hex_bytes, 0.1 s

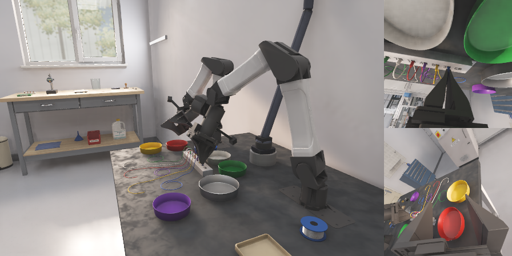R -126 261 1115, -59 31 -75, -59 48 65, 75. L 32 333 809, -48 86 -18, 34 -1 -94, 4. Camera 372, -1 25 97, 100 2 0

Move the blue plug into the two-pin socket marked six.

8008008008008008000007FC8007F7800800800FFF
